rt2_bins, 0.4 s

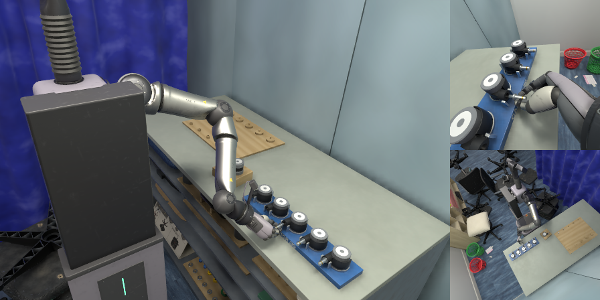R -288 -454 45, 11 -84 -54, -96 4 -26, 1, tips 12 30 104, 13 48 106, 6 38 54, -9 36 48. Base. Camera -814 129 763, 70 -50 -51, -56 -83 4

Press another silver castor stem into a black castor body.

0 128 115 128 127 128 126 255 128 128 128 128 128 128 128 128 128 128 128 128 128 128 128
